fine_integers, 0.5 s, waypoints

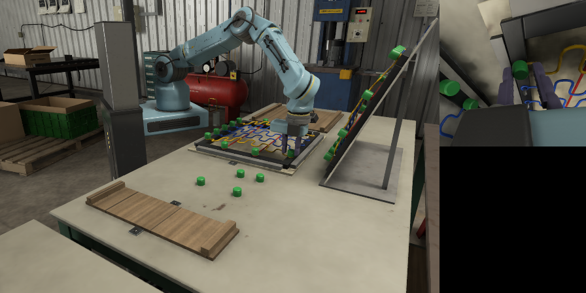R 225 -620 39, 0 0 -100, -51 86 0, 27. Base. Camera -365 -1263 375, 43 83 -36, 89 -46 0
22487,-61963,3901,-8273,30305,7,2750,0,0,0

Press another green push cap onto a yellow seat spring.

22035,-62306,5470,-8260,30305,6,3206,2,0,-1
